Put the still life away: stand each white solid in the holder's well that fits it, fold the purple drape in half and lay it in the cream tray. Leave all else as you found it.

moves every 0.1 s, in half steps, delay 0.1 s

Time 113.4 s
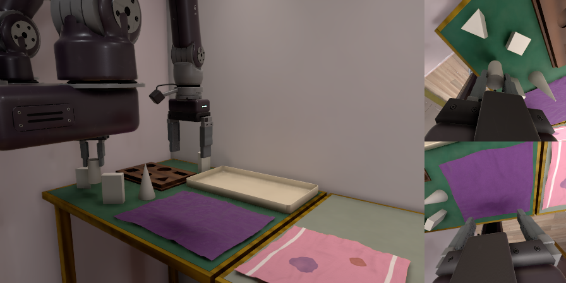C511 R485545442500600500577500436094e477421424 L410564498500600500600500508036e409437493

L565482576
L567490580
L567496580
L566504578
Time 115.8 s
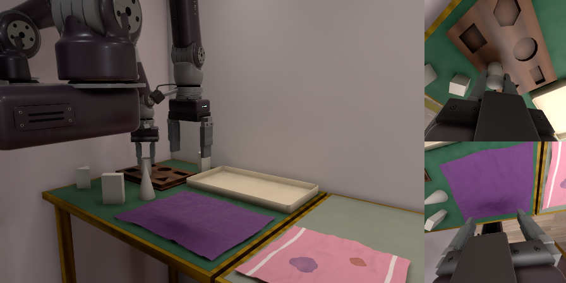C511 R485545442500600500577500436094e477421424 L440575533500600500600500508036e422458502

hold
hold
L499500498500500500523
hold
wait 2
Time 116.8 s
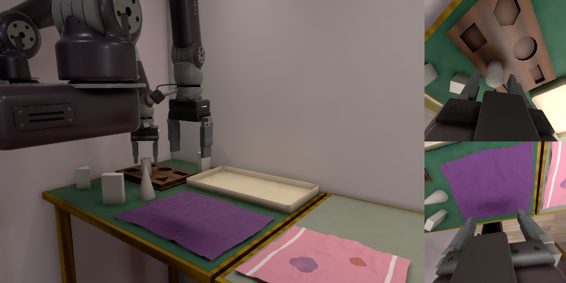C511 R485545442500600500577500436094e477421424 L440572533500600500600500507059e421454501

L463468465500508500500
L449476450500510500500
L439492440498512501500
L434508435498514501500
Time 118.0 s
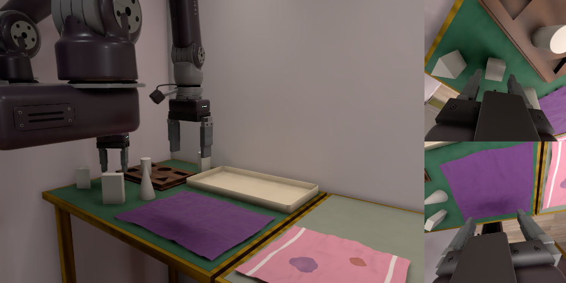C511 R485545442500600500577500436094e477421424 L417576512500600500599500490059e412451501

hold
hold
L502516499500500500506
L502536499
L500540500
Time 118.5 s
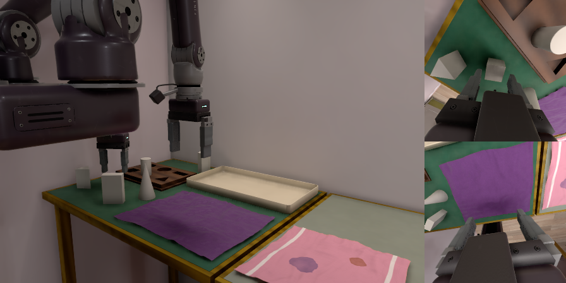C511 R485545442500600500577500436094e477421424 L418579512500600500600500490065e413454502

L500532500
L499518498
hold
hold
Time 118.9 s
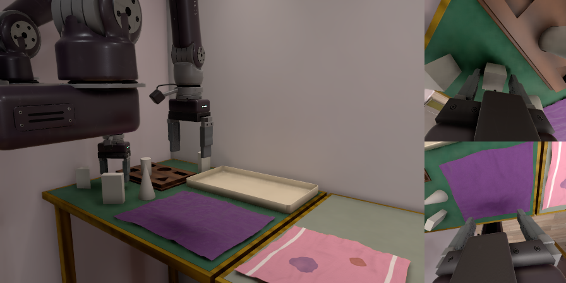C511 R485545442500600500577500436094e477421424 L418585512500600500599500490065e413459503

hold
L501498497500500500460
L501498497500500500460
L499498498502500499460
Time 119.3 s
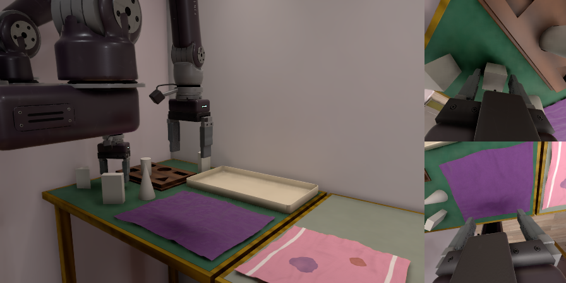C511 R485545442500600500577500436094e477421424 L418585512500600500600500490043e413459503

L499498498502500499490
L499498498500500500490
L500498500500500500490
L500496500
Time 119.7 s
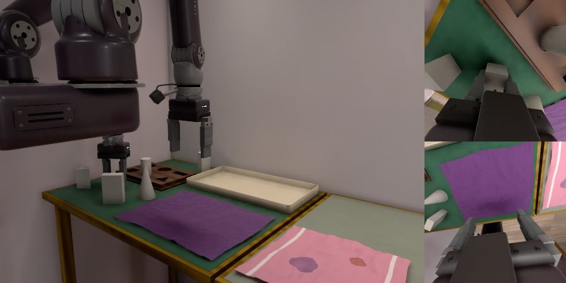C511 R485545442500600500577500436094e477421424 L418585512500600500599500490043e413459503

L500484500500504500500
L501468506500508500500
L503456523500514500500
L506450542500522500500
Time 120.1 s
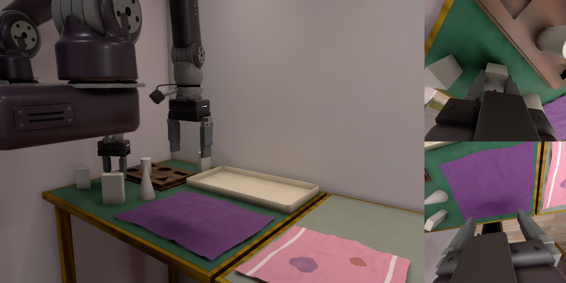C511 R485545442500600500577500436094e477421424 L418581514500600500599500486043e412454502

L510456558500530500500
L512468566500534500500
L512478566500534500500
L511484567500532500500
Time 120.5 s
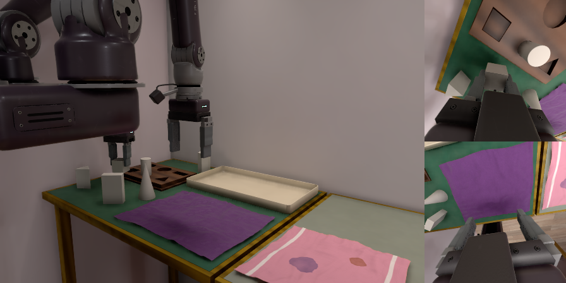C511 R485545442500600500577500436094e477421424 L420573525500600500594500467043e411450503

L511490571502532499500
L512498570502532499500
L511510560502528499500
L509520547502522499500
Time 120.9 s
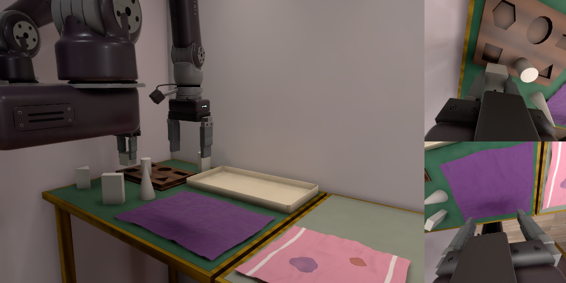C511 R485545442500600500577500436094e477421424 L423572542500600500582500442043e409456508

L505522527502514499500
L500518509
L500508500503502501500
hold
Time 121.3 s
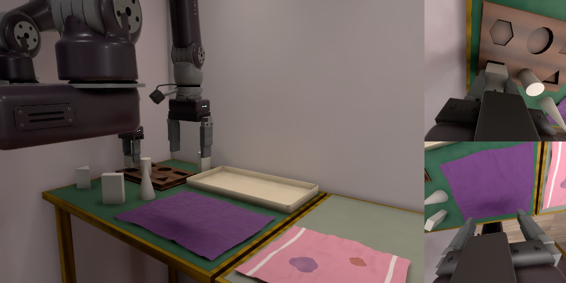C511 R485545442500600500577500436094e477421424 L424576547500600500576500435043e410462510

hold
hold
hold
L497504499
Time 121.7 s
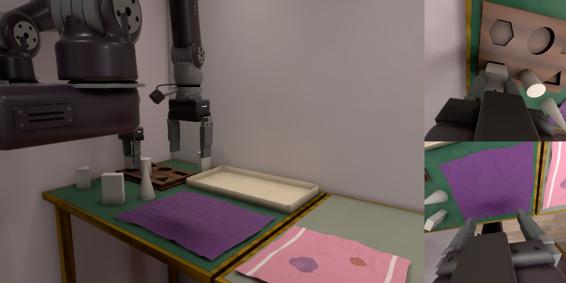C511 R485545442500600500577500436094e477421424 L424576547500600501576500435043e410462510

L496510497500502500500
L496514497
L498514496
L501514497
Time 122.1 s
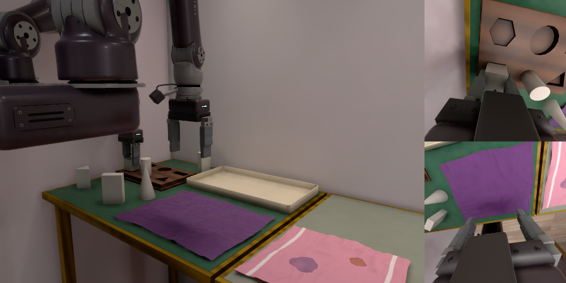C511 R485545442500600500577500436094e477421424 L423579547500600500575500434043e410464510

L501514497
L499514498
L499512498
hold
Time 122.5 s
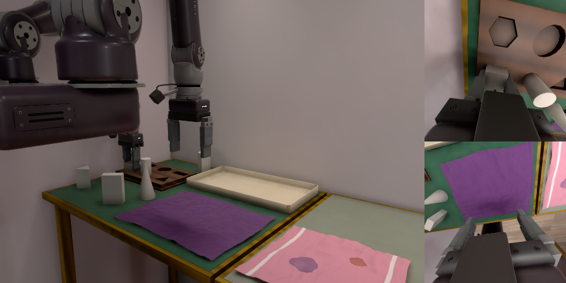C511 R485545442500600500577500436094e477421424 L423583548500600500575500434043e410468511

hold
L501502497499500498523
hold
hold
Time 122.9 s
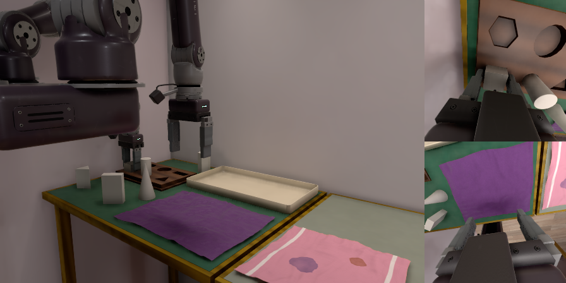C511 R485545442500600500577500436094e477421424 L423584547500600500575500434066e410468511

hold
L498494496
L497480495
L492464489
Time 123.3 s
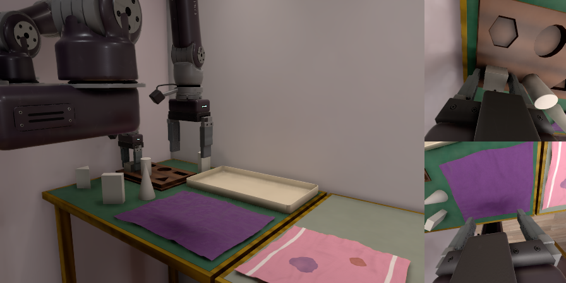C511 R485545442500600500577500436094e477421424 L423582547500600500575500434066e409467511

L475454470500498500500
L457452448500496500500
L441458432500496500500
L432464423500494500500
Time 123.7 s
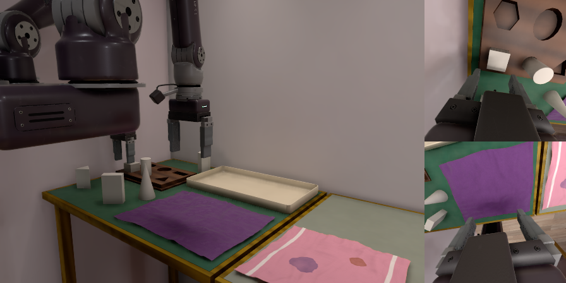C511 R485545442500600500577500436094e477421424 L415573538501600501577500436066e405453507

L429474418498494501500
L429482418498494501500
L431490421498496501500
L437496429498496501500
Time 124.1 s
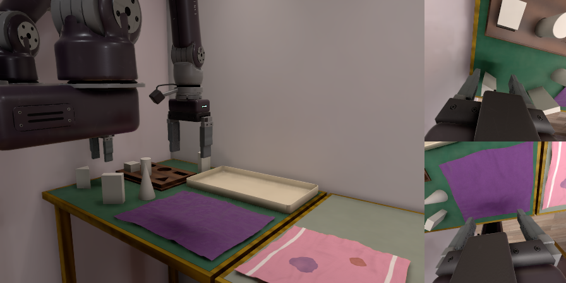C511 R485545442500600500577500436094e477421424 L399569521501600501579500439066e395444503

L455504445
L472510465
L488508482
L496502493
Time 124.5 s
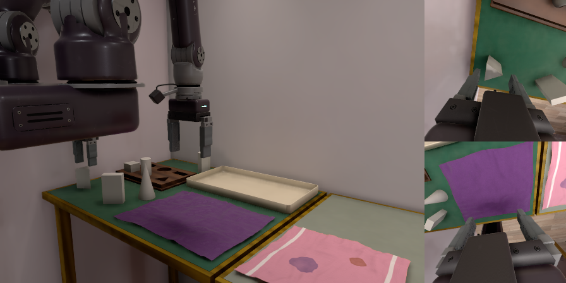C511 R485545442500600500577500436094e477421424 L392570513500600500580500440066e391444502

hold
hold
hold
hold
L501516497
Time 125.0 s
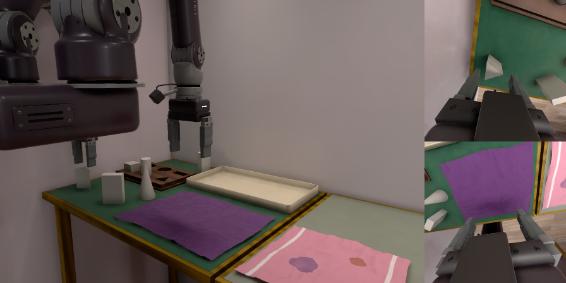C511 R485545442500600500577500436094e477421424 L392570513500600500580500440066e391444502

L502534499500498500500
L502538499
L499530498
L499516498
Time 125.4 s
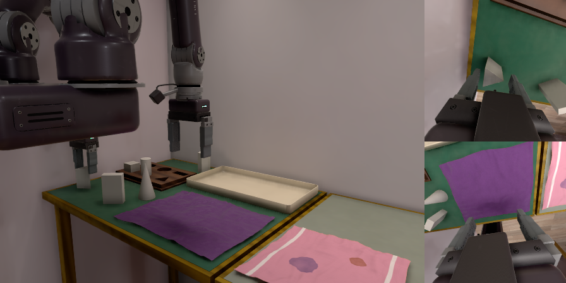C511 R485545442500600500577500436094e477421424 L392578513500600499581500441066e391452504

L499504498
hold
hold
L501498497500500500460
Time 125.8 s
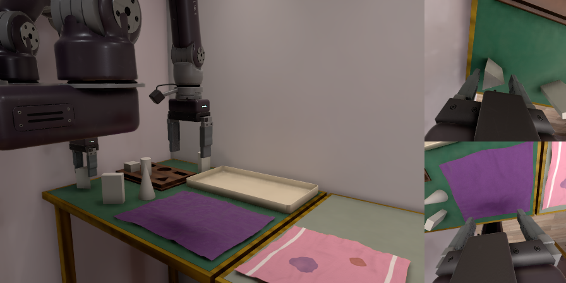C511 R485545442500600500577500436094e477421424 L392579513500600500581500441066e391453503

L501498497500500500460
L501498497500500500460
L501498497500500500490
L499498498500500500490
L499498498500500500490
L501494497
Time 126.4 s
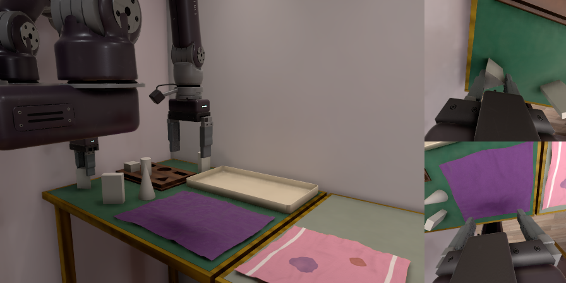C511 R485545442500600500577500436094e477421424 L392579513500600500581500441042e391453503

L503482496502502499500
Re499500498 L506466499502504499500e505468497
L524448499500508500500
L545438499500514500500
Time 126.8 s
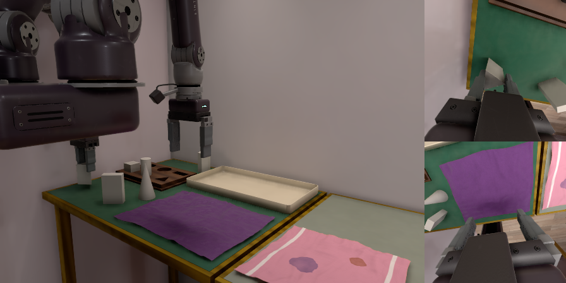C511 R485545442500600500577500436094e477421424 L395572513500600500579500438042e393446502

L564442502498518501500
L582448504498522501500
L589456505500524500500
L593462505499524498500
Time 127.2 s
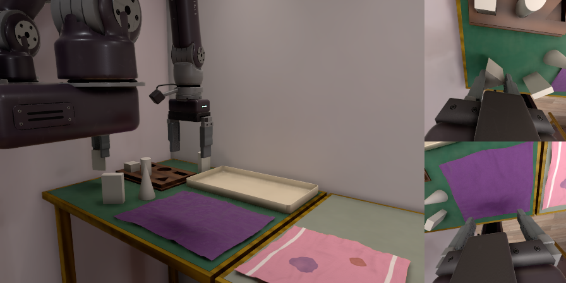C511 R485545442500600500577500436094e477421424 L411561514500600500568500427042e405436497

L597470503499526498500
L599478504500526500500
L600484506502526499500
L600490506501526497500
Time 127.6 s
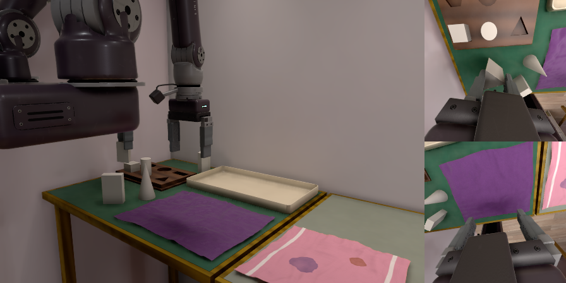C511 R485545442500600500577500436094e477421424 L432556515499600500553501415042e417435491

L599502504499524498500
L596512506499522498500
L579526503501518497500
L560536502501514497500
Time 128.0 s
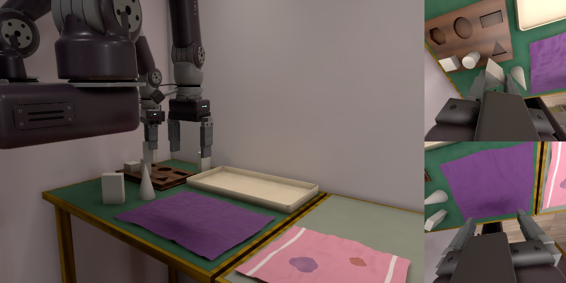C511 R486545442500600500577500436094e477421424 L452559516499600500538500408042e428442489

L534544500501510497500
L513548500502506499500
L504540500
L500524500
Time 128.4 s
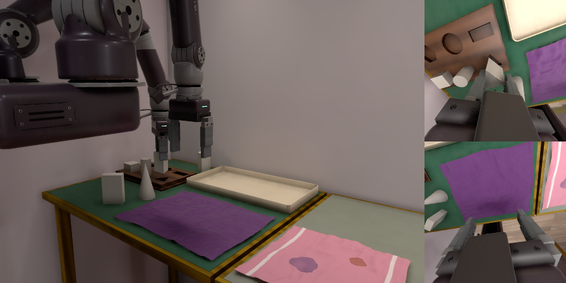C511 R485545442500600500577500436094e477421424 L457568517500600500534500406042e433451491

L499510498
hold
hold
hold
hold
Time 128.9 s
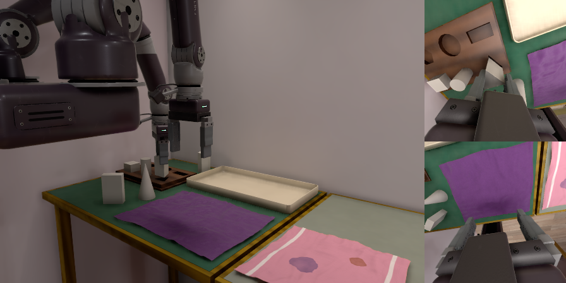C511 R485545442500600500577500436094e477421424 L457570517500600500534500406042e433452491

L497504499
L497512499
L497516499
L499514498
L499514498
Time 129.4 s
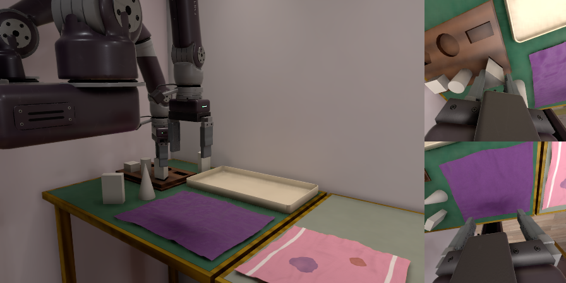C511 R485545442500600500577500436094e477421424 L457573517500600500534500406042e433455492

L499514498
L499514498
L499512498
L499506498
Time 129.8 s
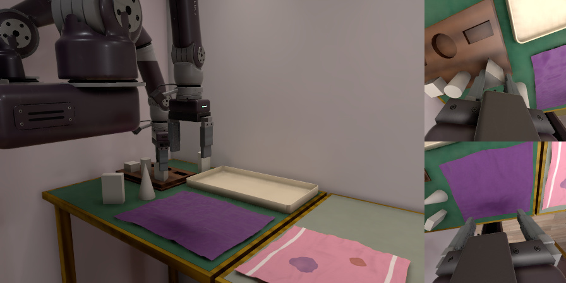C511 R485545442500600500577500436094e477421424 L457576517500600500534500406042e434458492

hold
hold
L499500498500500500524
hold
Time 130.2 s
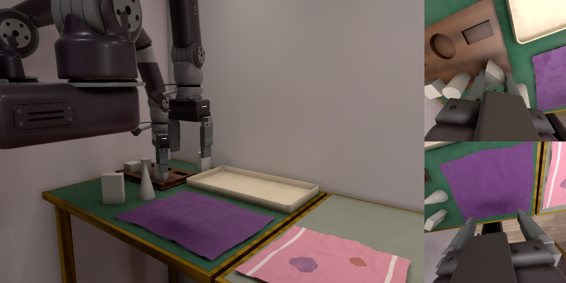C511 R485545442500600500577500436094e477421424 L457577517500600500534500406057e434458492

L499500498
hold
L496488497500502500500
L496472497
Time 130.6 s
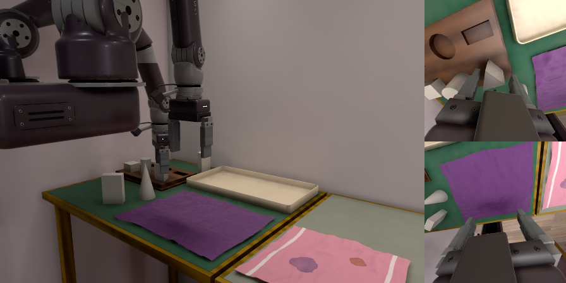C511 R485545442500600500577500436094e477421424 L457576517500600500533500406066e434458492

L489454488500504500500
L477442469500510500500
L463440452500514500500
L447448435498516501500
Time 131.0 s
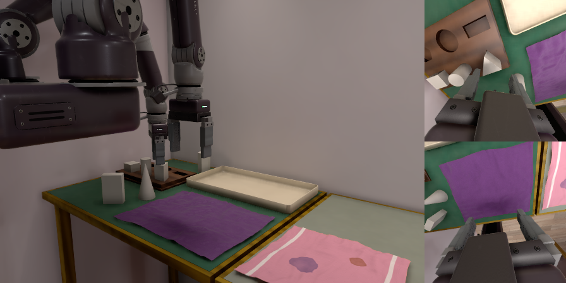C511 R485545442500600500577500436094e477421424 L452565511500600501527501404066e431445488

L438460426498518501500
L435472421500520500500
L435484419498520501500
L434494418498520501500
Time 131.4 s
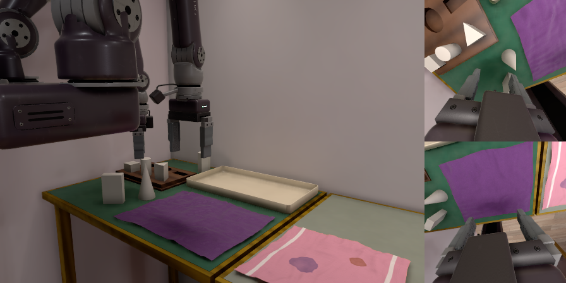C511 R485545442500600500577500436094e477421424 L439559494500600500513500401066e426435481

L435506421498518501500
L439516428498516501500
L456524446498512501500
L476526467e514526509
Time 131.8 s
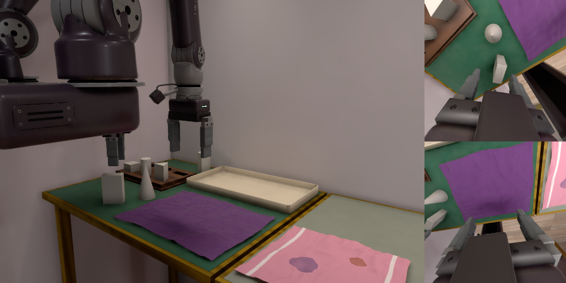C511 R485545441500600500577500436094e477421424 L427562480500600500501500400066e425436478

L490520485500502500500e513522511
L495510496500502500500e506510506
Le499502503
hold
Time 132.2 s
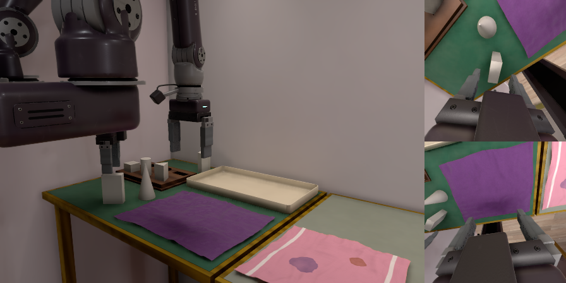C511 R486545442500600500577500436094e477421424 L426566478500600500499500400066e427439479

hold
L499498498
hold
hold
L499516498500498500482
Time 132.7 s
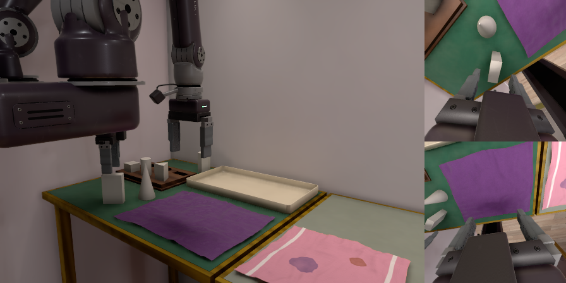C511 R486545442500600500577500436094e477421424 L426565478500600500499500400066e427438479

L499534498
L500538500
L500532500502500499500
L499516498
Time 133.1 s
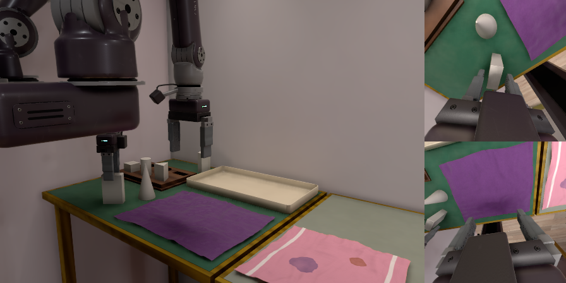C511 R486545442500600500577500436094e477421424 L426573478500600500500500400048e429446482

L499504498
hold
L499498498
L499498498500500500460
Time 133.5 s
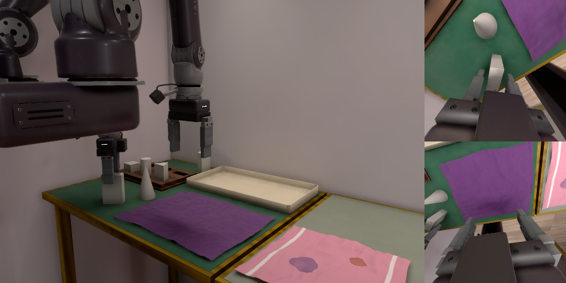C511 R485545442500600500577500436094e477421424 L426574478500600500500500400048e430447482

L499498498500500500460
L499498498500500500460
L499498498500500500475
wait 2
L499496498
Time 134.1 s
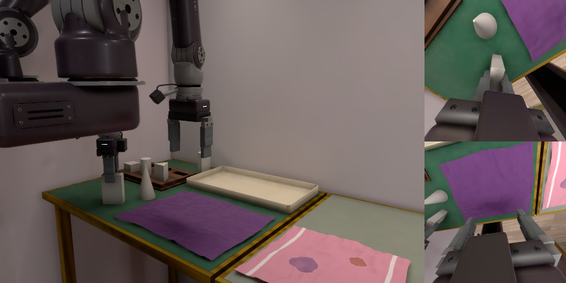C511 R485545442500600500577500436094e477421424 L426574478500600500500500400025e430447482

L499480498
L500458500
L499434498
L499418498
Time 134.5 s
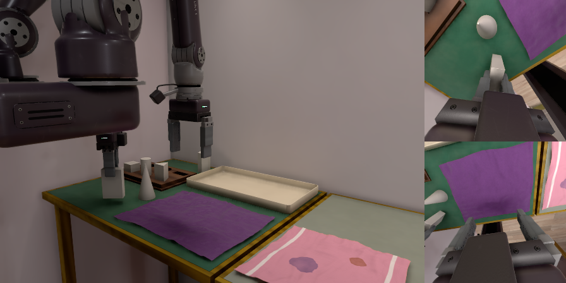C511 R486545442500600500577500436094e477421424 L426565478500600500500500400025e427438479

L506420506500504500500
L515430519500510500500
L533438541500516500500
L548446561500520500500
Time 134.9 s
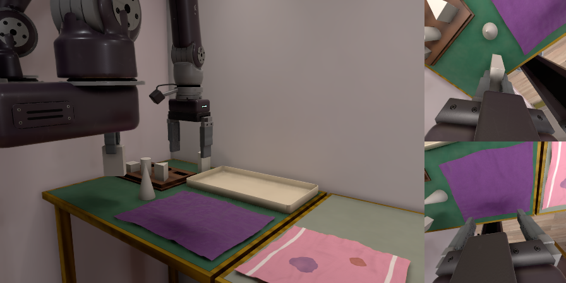C511 R485545441500600500577500436094e477421424 L429549483500600500493500400025e420424474

L559458573500524500500
L563470580500528500500
L565478581500530500500
L566484582502530499500
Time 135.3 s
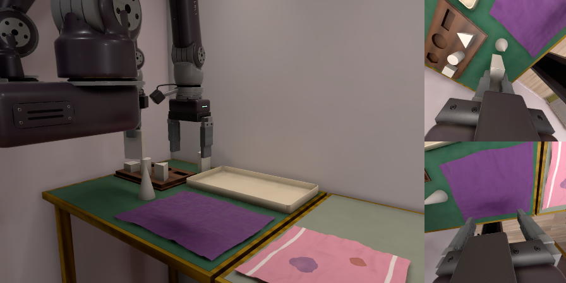C511 R486545442500600500577500436094e477421424 L443542500499600499473499404025e421423478

L565492583502530499500
L565498583502530499500
L566504582502530499500
L565512581501528497500
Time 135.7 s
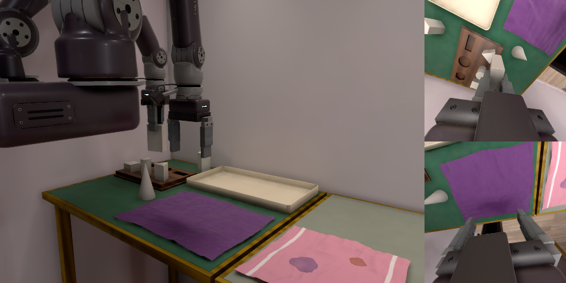C511 R485545442500600500577500436094e477421424 L457542518499600499452499412025e427432486

L562526578503526496500
L556536572504524498500
L541548551502518499500
L525556530502512499500
